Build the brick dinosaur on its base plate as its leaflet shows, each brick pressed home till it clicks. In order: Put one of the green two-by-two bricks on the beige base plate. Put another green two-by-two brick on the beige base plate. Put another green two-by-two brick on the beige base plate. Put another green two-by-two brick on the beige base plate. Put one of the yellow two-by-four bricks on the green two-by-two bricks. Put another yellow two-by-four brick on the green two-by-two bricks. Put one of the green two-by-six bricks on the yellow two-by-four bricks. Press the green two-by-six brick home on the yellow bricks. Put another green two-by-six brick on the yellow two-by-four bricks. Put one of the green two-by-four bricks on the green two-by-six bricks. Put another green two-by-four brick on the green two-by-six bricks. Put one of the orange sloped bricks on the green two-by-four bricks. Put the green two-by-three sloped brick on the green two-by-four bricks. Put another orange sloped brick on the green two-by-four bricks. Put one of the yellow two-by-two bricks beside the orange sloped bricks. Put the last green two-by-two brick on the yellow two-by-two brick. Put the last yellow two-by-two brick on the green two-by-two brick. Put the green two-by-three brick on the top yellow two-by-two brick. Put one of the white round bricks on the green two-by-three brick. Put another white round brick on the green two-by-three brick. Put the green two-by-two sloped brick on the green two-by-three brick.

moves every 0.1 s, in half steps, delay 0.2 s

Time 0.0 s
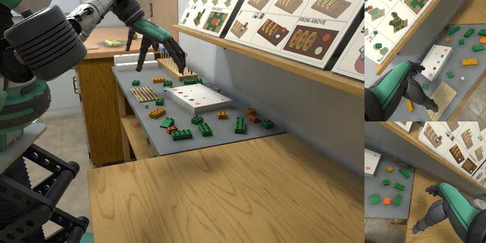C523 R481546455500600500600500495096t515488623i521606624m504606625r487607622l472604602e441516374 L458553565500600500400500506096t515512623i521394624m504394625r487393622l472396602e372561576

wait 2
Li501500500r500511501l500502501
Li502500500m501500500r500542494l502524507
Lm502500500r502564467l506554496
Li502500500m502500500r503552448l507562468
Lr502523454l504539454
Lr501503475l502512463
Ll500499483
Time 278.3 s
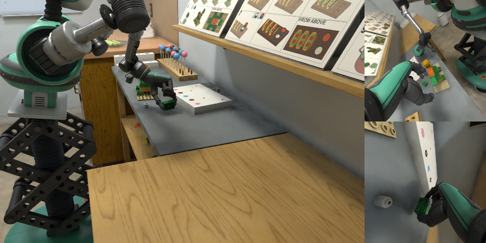C523 R484598524531577444587500549027t515517624i515573625m506545563r490542556l478542551e461511473 L444550615500600500470500595051t515486624i524420625m506420625r490460566l479461560e387562657

R500498496552502529500
R498500497552502529500
R496500498552502529500e441564398
R497502495552502529500
R500504493552502529500
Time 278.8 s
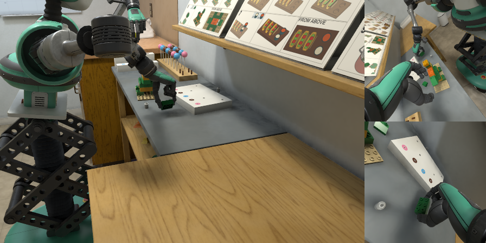C523 R482598525509598483588500548027t515517624i515573625m506545563r490542556l478542551e453524442 L444550615500600500470500595051t515486624i524420625m506420625r490460566l479461560e386562656

R501502494553502527500
R497506495554502529500
R495506496554502529500
R498506497552500529500
R498508497550500525500
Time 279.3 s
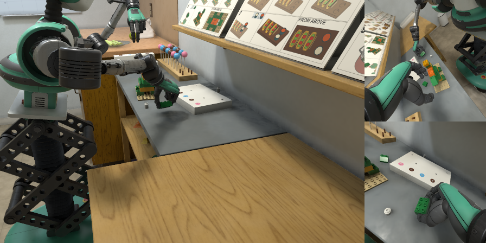C523 R481599526485594529589500546027t515517624i515573625m506545563r490542556l478542551e436538424 L444550615500600500470500595051t515486624i524420625m506420625r490460566l479461560e387562657

R499508498543502522500
R497510499534502519500
R499514498522502512500
R499522498512502507500
R497522499
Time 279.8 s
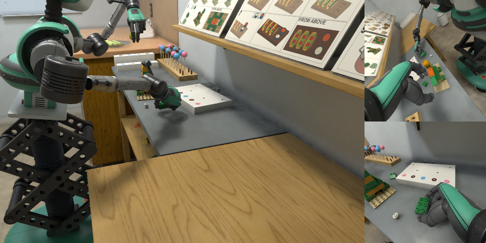C523 R480600527469573561589500546027t515517624i515573625m506545563r490542556l478542551e428544419 L444550615500600500470500595051t515486624i524420625m506420625r490460566l479461560e387562657

R498516501
R498508501
R500504500
hold
hold
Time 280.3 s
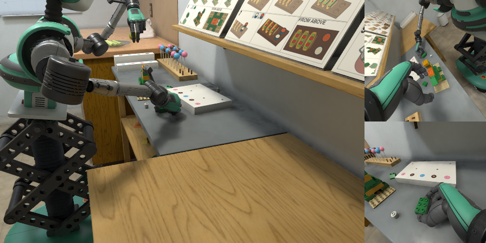C523 R480604527468571563589500545027t515517624i515573625m506545563r490542556l478542551e429544419 L444550615500600500470500595051t515486624i524420625m506420625r490460566l479461560e387562657

hold
Rt502521496i503479495r500501500
Rt501500500i500499500r500500499
Rt500499500i500501500r500499500
Rt500499500i500501500r500499500
Rt500499500i500502500
R500496500t500498500i500502500r500501500
R500488500t500493500i500509500m500499504r500499502l500499501
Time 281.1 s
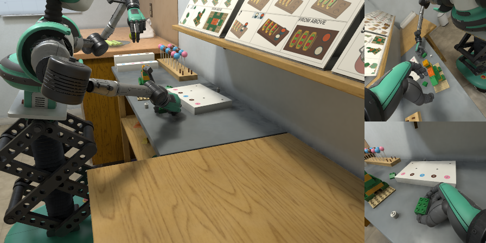C523 R480604527468571563589500545031t515514624i515575625m506545563r490541556l478542551e429544419 L444550615500600500470500595051t515486624i524420625m506420625r490460566l479461560e387562657

R500476500t500489500i500513500m500498507r500499506l501497503
R500464500t500491500m500499508r500499505l501498505
R500456500t500496500m500500507l500499503
R500458500m500500505r500500502l500500502
R498464501r500500502l500500502
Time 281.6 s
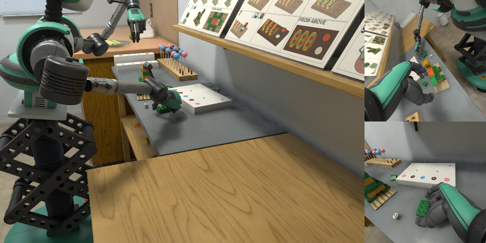C523 R480600527468571563589500545046t515505624i515587625m506543569r490540561l479539554e427544419 L444550615500600500470500595051t515486624i524420625m506420625r490460566l479461560e387562657

R498480501r500500502
R500492500r500500502
Rr500500502l500500502
Rr500500502
hold
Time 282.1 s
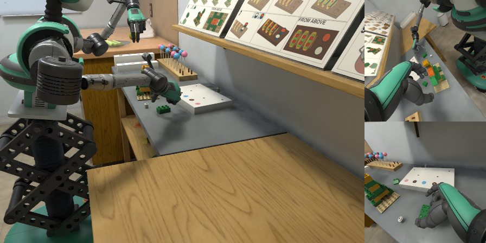C523 R480593527468571563589500545047t515504624i515589625m506543574r490540564l478539558e425544418 L444550615500600500470500595051t515486624i524420625m506420625r490460566l479461560e387562657

Rt500498500i501503500m500500504
Rt500493500i503508500m499502521l501500500
Rt500488499i506510500m498523542
Rt500486499i506511500m500555545
Ri505506500m501554530l500500501
Ri503506499m502537509
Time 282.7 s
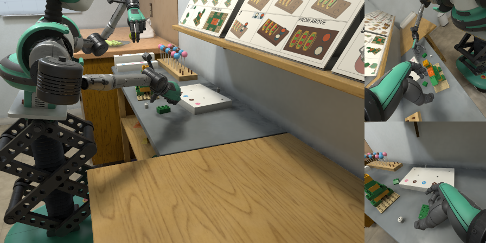C523 R480593527468571563589500545065t515496624i519598625m505553607r490540566l479539559e425544418 L444550615500600500470500595051t515486624i524420625m506420625r490460566l479461560e387562657

R500498500m501518500
hold
hold
hold
R509500503495510496500t500507501i500497501m500497500 L520510494493494497500t500503500i500497500m500497500e488496503
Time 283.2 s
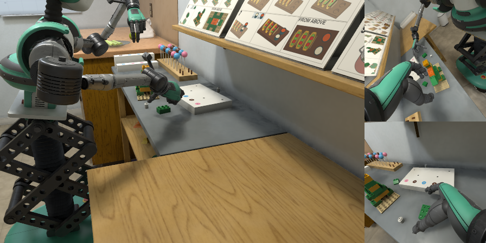C523 R480593527468571563589500545096t515488623i523605624m506605625r490540566l478539560e425544418 L444550615500600500470500595051t515486624i524420625m506420625r490460566l479461560e387562657

R519498507490522495500t500513501i500491501m500491500 L543520489485488495500t500509500i500491500m500492500e482498505
R525494513484534494500t500515501i500488501m500488500 L563532488478482492500m500491500e487512499
R528496513480540494500t500513500i500490500m500488500 L577538486475476490500
R529494515477546494500t500513500i500491499m500488500 L591544482470472486500
R529494515475552495500t500507500i500490500m500488500 L600550478468470483500
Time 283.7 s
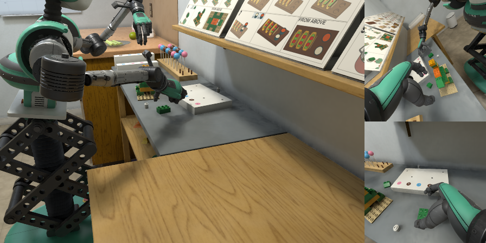C523 R484593528481577561596501530078t515502624i523594626m506596625r490540566l479539560e427543419 L453555612504599490462511592066t515494624i524412625m506412625r490460566l479461560e385563657

R526494514475556497500t500506500i500489500m500490500 L608554476472468482500
R519496511473558498500t500512499i500497500m500497499r500500499l500500499e583480566 L610554472481466486500
R511498510472556501500t500501500i500499500m500499500r500500501e584476575 L612554471489466490500
R504500507473556506500t500502500i500498500m500497500r500500501 L612554471496466493500
R499504506472556508500t500496501m500498501r500500501l501500500 L614552470498466497500
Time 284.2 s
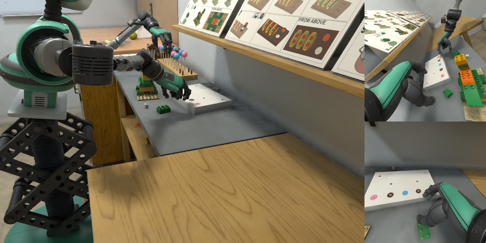C523 R491593530507589545599500484051t515516624i523583626m506582625r490540566l478539559e443538429 L480568606520594472442534574068t515495624i524411625m506411625r490460566l479461560e388574651

R491506504473556513500t500498500m500498500 L613552468499466498500
R483510499474556515500 L614552467501464497500
R478510495475556516500 L613554468502464499500
R471510495477556520500e534482585 L614552467504466502500
R467510493481554522500e522470579 L613554465505466508500
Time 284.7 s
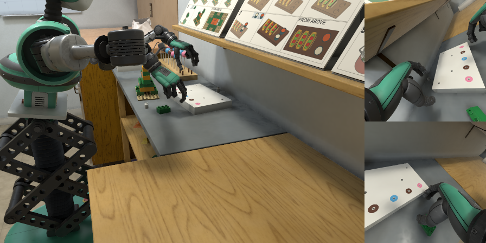C523 R490594530514597519579500439052t515513624i523580626m506580625r490540566l479539559e460532451 L509581599529593479424536554068t515495624i524411625m506411625r490460566l479461560e401578641

R467508490484546520500e512466559 L603552467511470517500
R471508488488536518500e505472542 L580552472516478528500
R477504491491526513500e502476532 L554540480516486532500
R482504495494516509500e501484523 L531532485513492527500
R489504498496510505500e500490512 L516520492509494518500
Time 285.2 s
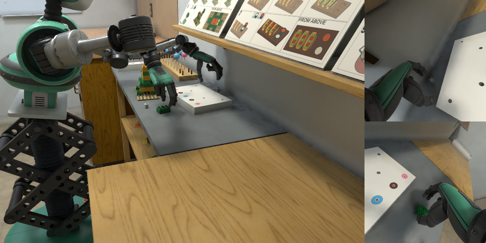C523 R482597528503600502549500413052t515513624i523580626m506580625r490540566l479539559e465526468 L532595592517598492409518536068t515495624i524411625m506411625r490460566l479461560e421572623

Re500496507
L500502500
hold
hold
hold
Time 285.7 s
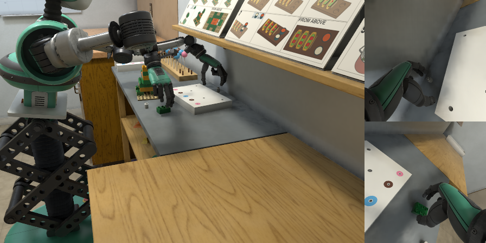C523 R481597527501600500544500410052t515513624i523580626m506580625r490540566l479539559e465524471 L535599592506600498406507534068t515495624i524411625m506411625r490460566l479461560e428564614

hold
R497504502501496502500t500505500i500495500m500495500e499494506
R494512506501494502500e499490510
R495520508i500495500m500495500e501494516
R498522504500498500500t500504500i500494500m500495500e501496516
R498520501t500504500i501494500m500495500
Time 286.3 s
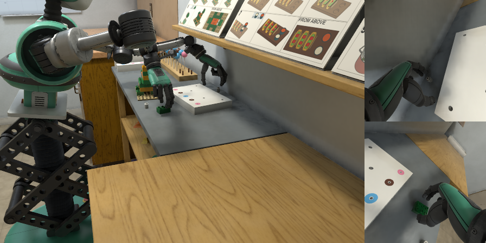C523 R480599528500600500546500411045t515516624i523576626m506576625r490540566l479539559e465523472 L535599592506600498406507534068t515495624i524411625m506411625r490460566l479461560e428564614

R497516499t500504500i500494500m500495500
Rt500504500i500494500m500495500
R500502500t500504500i500494500m500495500
Rt500504500i500494500m500495500
R500496500500498500500t500499500i500499500m500498500
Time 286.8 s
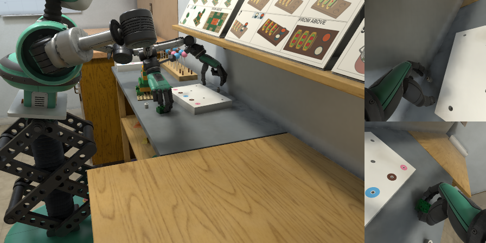C523 R480603528500600500547500412032t515522624i523568626m506569625r490540566l479539559e465523474 L535599592506600498406507534068t515495624i524411625m506411625r490460566l479461560e428564614

R497478507500494500500t501514497i499492498m500494498r500500498l500500499
R494458516500488500500t503530491i498486495m499488495r500500497l500500498
R482442538500470500500t504540484i497481492m499483492l500500497
R471436559500454500500i497480492r500500497
R466432572500444500500t504539484i497478492m499481492r500500497l501501498
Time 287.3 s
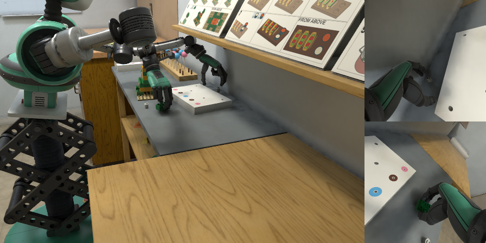C523 R479599530500600500550501414027t515524624i524565626m506566625r490540565l479539558e465521474 L535599592506600498406507534068t515495624i524411625m506411625r490460566l479461560e428564614

R465432575500440500500r500500497l501501498
R465432575500440500500r500500497l501501498
R465430575500440500500
R465428575500440500500r500500497l500500498
R465428575500440500500e483466518
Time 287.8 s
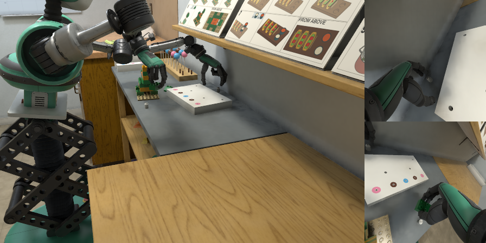C523 R472584545500600500581500442025t515525624i523565626m505565625r490540561l479540555e462512480 L535599592506600498406507534068t515495624i524411625m506411625r490460566l479461560e428564614

R465432575501440502500r500501497l500500498
R466438572501442502500
R471460562503450501500
R476482551502460499500r499501499l500501499
R482502535500472500500
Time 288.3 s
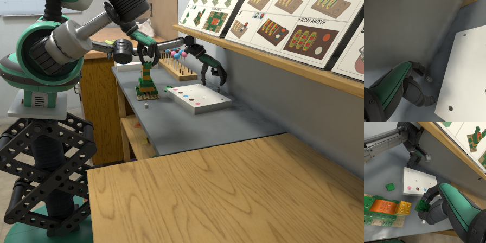C523 R463565566499600499600501496025t515525624i523565626m505565625r490541557l479540552e459505486 L535599592506600498406507534068t515495624i524411625m506411625r490460566l479461560e428564614

R489510524501482502500
R495516510503490501500m501482492r500502499
R498516504
hold
hold
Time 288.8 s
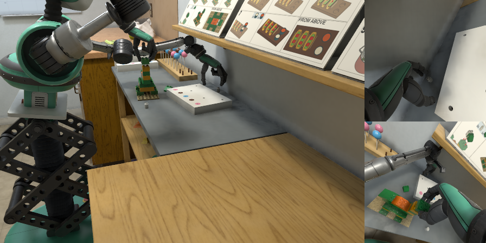C523 R459564574499600500598501519025t515525624i523565626m505565625r490542556l478541551e459506489 L535599592506600498406507534068t515495624i524411625m506411625r490460566l479461560e428564614

hold
hold
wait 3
R500500500500506500500
R498500501501512497500
R498500501501510497500
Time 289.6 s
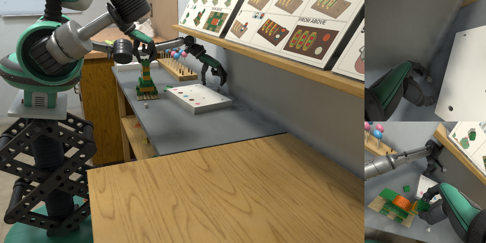C523 R459566575500600500598500519025t515525624i523564626m507565625r490543556l478541551e459506489 L535599592506600498406507534068t515495624i524411625m506411625r490460566l479461560e428564614

R500502500
R502504499
R502506496
R502504496
R503504498
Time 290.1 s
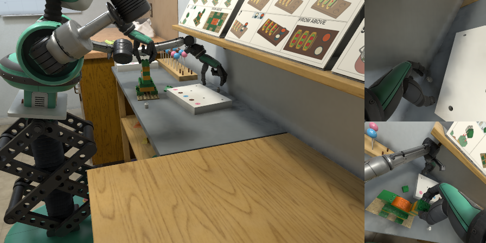C523 R459566575501600501599499514025t515525624i523564626m507565625r490543556l478541551e459506490 L535599592506600498406507534068t515495624i524411625m506411625r490460566l479461560e428564614

R503504498
R503506498
R500506500
R499506503
R499508503
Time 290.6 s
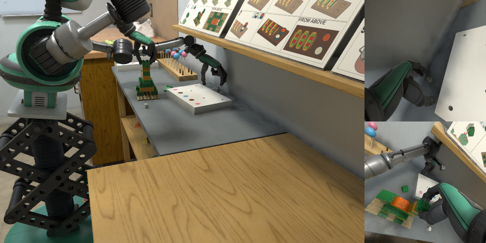C523 R460567574501600501599499514025t515524624i523564626m507565625r490543556l478541551e459507490 L535599592506600498406507534068t515495624i524411625m506411625r490460566l479461560e428564614

R498510501
R498516501
R498520501
R498522501
R498522501
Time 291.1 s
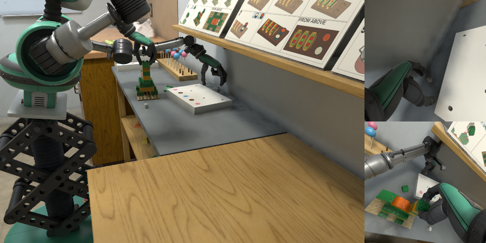C523 R459568574501600501599499514025t515525624i523564626m507565625r490543556l478541551e460507490 L535599592506600498406507534068t515495624i524411625m506411625r490460566l479461560e428564614

hold
hold
R500522500 L506510498502500506500
L509518496504502509500
L508522495504502509500
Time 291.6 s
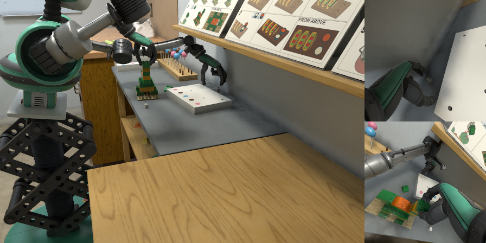C523 R459568574501600502599498514025t514525624i523564626m507565625r490543556l478541551e460507490 L535599591506600498406507534068t515495624i524411625m506411625r490460566l479461560e428564614

L506522498503500508500
R498522501 L503518501
L501514502
hold
hold
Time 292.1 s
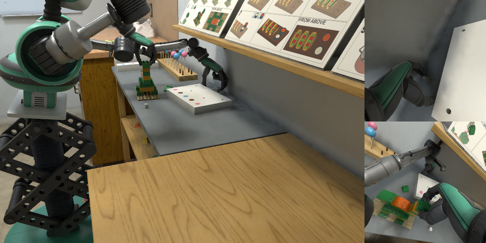C523 R459568574502600502599498514025t514525624i523564626m507565625r490543556l478541551e460507490 L536604591500600500406500534068t515495624i524411625m506411625r490460566l479461560e431561609

hold
hold
L504502502
hold
L504502502
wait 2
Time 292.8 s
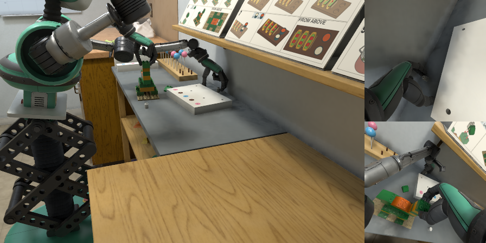C523 R459568574502600502599498514025t514525624i523564626m507565625r490543556l478541551e460507490 L536604591500600500406500534068t515495624i524411625m506411625r490460566l479461560e431561608

hold
R498514501t502521495i499489497m499490497 Lt500494500i500506500m500505500
R500508500t499500500i500499500m500499500
R500504500t500499500i500501500m500501500 Li500506500m500505500
R498500501t500499500i500502500m500502500 Lt500495500i500505500m500505500
R497498499500500500500t500499500i500502500m500502500 Li500505500m500505500
R497494499t500498500i500503500m500502500 Lt500496500i500505500m500505500
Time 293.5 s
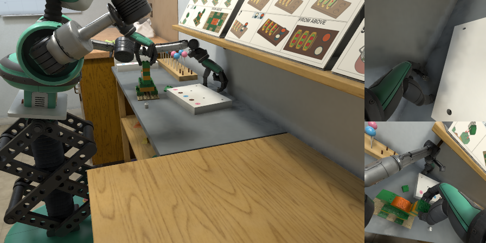C523 R460568574501600501599499514029t514522625i523566626m507567625r490543556l478541551e460507490 L536605591500600500406500534057t515489624i524418625m506416625r490460566l479461560e431561608

R500478500t501494499i500509499m500508499r500498504l500500502 Lt500496500i500505500m500505500
R507460496500502500500t501491500i500513500m500512500r500499504l500499503 Lt500496500i500505500m500505500
R530460469500508500500i500511500r500498507l501498506 Lt500496500i500505500m500505500
R556476440500514500500t500496500l501498505e498496435 Lt500496500i500504500m500505500
R576502418498518501500t500499500m499502500r500500504l500500503 Lt500496500i500504500m500505500
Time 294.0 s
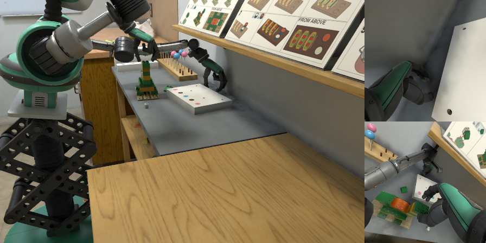C523 R460563574501600501599499513047t515515624i524577626m507577625r490542559l478541553e459506489 L536604591500600500406500534043t515483624i524426625m506424625r490460566l479461560e431561608

R580522413498520501500r500500502l500500502 Lt500496500i500504500m500505500
R580532413498520501500r500500502l500500502 Lt500496500i500504500m500505500
R581532415498520501500 Lt500496500i500504500m500505500
R581532415499520498500 Lt500495500i500504500m500505500
R579532416499520498500r500499501 Lt500495500i500504500m500505500
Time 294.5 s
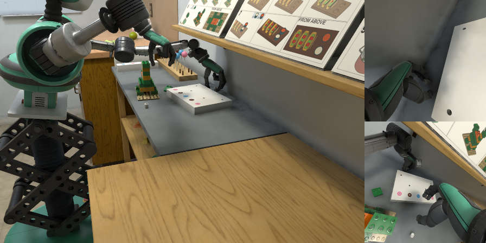C523 R479566553500600500600500497053t515513624i524581626m506581625r490541565l479539559e460509471 L536605591500600500406500534031t515478624i524432625m506432625r490460566l479461560e431561608

R572530420497518499500e490522447 Lt500495500i500504500m500505500
R564526430498518501500e489516457 Lt500495500i500504500m500505500
R549520447500514500500 Lt500495500i500505500m500505500
R534518464499510498500 Lt500495500i500505500m500505500
R517510482499504498500 Lt499495500i500505500m501505500
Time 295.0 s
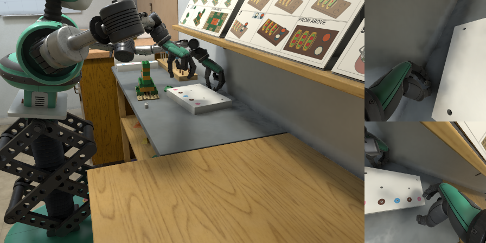C523 R498573533499600500598501480053t515513624i524581626m506581625r490540566l478539559e458516455 L536604591500600500406500534017t515470625i524438625m506439625r490460566l479461560e431560608

Lt499495500i500505500m501505500
Lt500499500i500501500m500501500
L498494501499500498500t501491497i499503499m499504498r500500499l500500499
L493466500497500492500t502482494i498507497m499507496r500500497l501500497
L483440499495500484500t502477491i498510496m499510494
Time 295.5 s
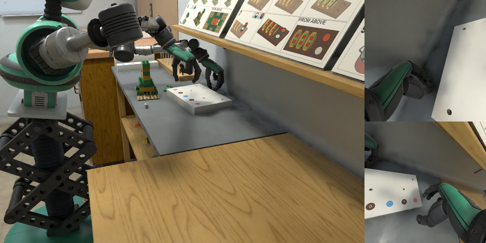C523 R501575530500600500597500478053t515513624i524581626m506581625r490540566l479539559e457518453 L536604591500600500406500534010t515468625i524442626m506443626r490460566l479461560e431560608

L464438499490500473500t502480492r500500497l501499497
L448456498487500465500t502479492i498512495m500511495r500500497l501499497
L440468496485502462500i497513495m500510496r500500497
L419466488487504468500t501481493r500500497l500500498
L386458478490506478500r500500497l500500498
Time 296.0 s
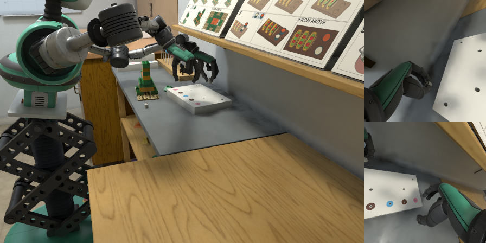C523 R501575530500600500598500478053t515513624i524581626m506581625r490540566l479539559e457518453 L529593590520598493408522534005t516464624i525442626m506445625r490460562l479460555e422571622

L359448469497506492500e419528566
L352442467502508506500r500499498l500499498e440500558
L355436467505510516500
L358428468507512519500
L361418473509512521500r499499499l500499499
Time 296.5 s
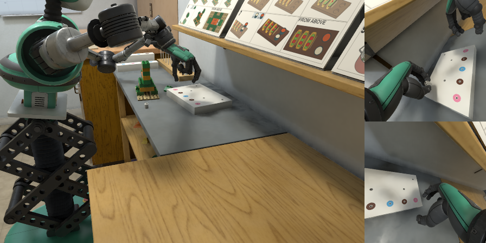C523 R501575530500600500598500478053t515513624i524581626m506581625r490540566l479539559e457518453 L499581583530594487413533538005t516464624i524442626m506446625r491460558l479460552e401582638

L366408477510514522500
L383418485512516523500
L407448496515518526500r500499499
L439478506515516526500
L474498512511514521500
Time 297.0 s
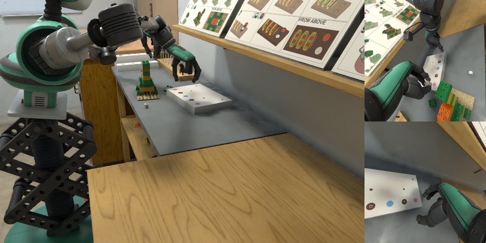C523 R501575530500600500598500478053t515513624i524581626m506581625r490540566l479539559e457518453 L465561577513599493414515549005t516464624i524442626m506446625r490459557l478458551e401572645

L498508511507510515500
L504514507
L501512502
hold
hold
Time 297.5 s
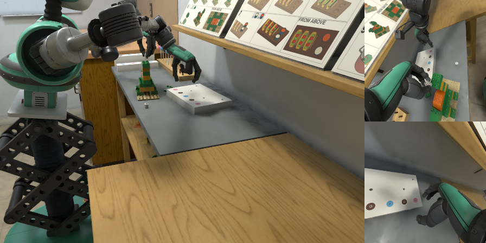C523 R501575530500600500598500478053t515513624i524581626m506581625r490540566l479539559e457518453 L460562579500600500418500557005t516464624i524442626m506446625r490458556l478458551e403568645

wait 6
Lt500481493i497514495m500508496r500499499
L499498498
hold
hold
hold
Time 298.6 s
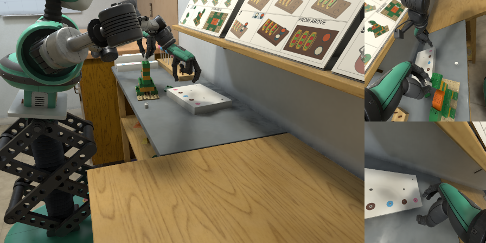C523 R501575530500600500598500478053t515513624i524581626m506581625r490540566l479539559e457518453 L460562579500600500418500557005t516464624i524442626m506446625r490457556l478458551e403568645

L496500498497500492500
L493502497493500485500
L496504498
L500504500497500495500
L503504501
L504504500
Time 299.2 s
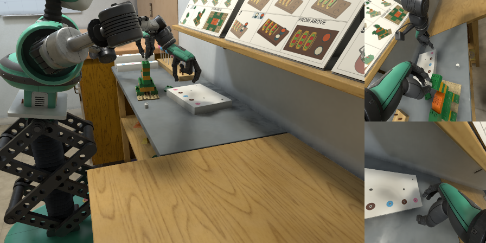C523 R501575530500600500598500478053t515513624i524581626m506581625r490540566l479539559e457518453 L459563578506600497418507557005t516464624i524442626m506446625r490457556l478458551e400571646

L504504500
L503504501
L503506501
hold
L499504498
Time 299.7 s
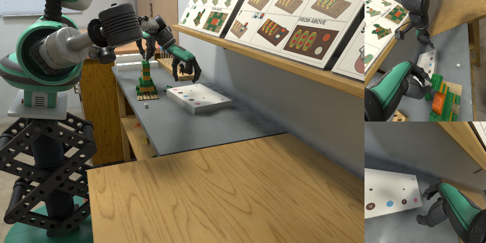C523 R501575530500600500598500478053t515513624i524581626m506581625r490540566l479539559e457518453 L460564578507600496418508557005t516464624i524442626m506446625r490457556l478458551e399571647

hold
L497506499
L497508499
L497508499
L499508498
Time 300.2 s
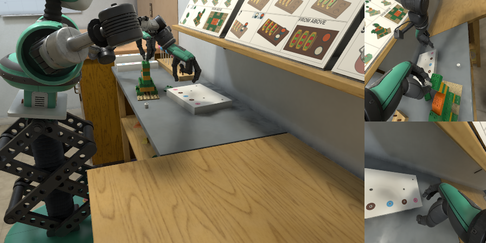C523 R501575530500600500598500478053t515513624i524581626m506581625r490540566l479539559e457518453 L460565578507600496418508557005t516464624i524442626m506446625r490457556l478458551e399572647

L500510500
L500512500
Lt499481493i497514494
hold
hold
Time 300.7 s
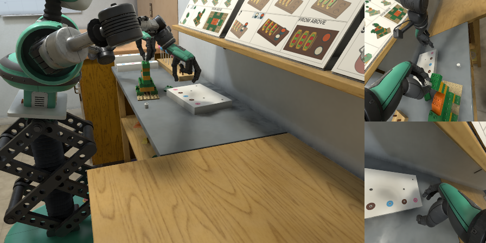C523 R501575530500600500598500478053t515513624i524581626m506581625r490540566l479539559e457518453 L460565578508600496418509557005t516464624i524442626m506446625r490457556l478458551e398572647

L497508499t499490497i498507498m500504498
L497504499t501500500i500500501m500500501
L500500500t500501500i500499500m500499500
L500500500t500502500i500499500m500499500
L499500498t500502500i499498499m500498499
L497494499t500502500i499498500m500497500
L499470498t499508500i500492499m500488500r500501504l500500502
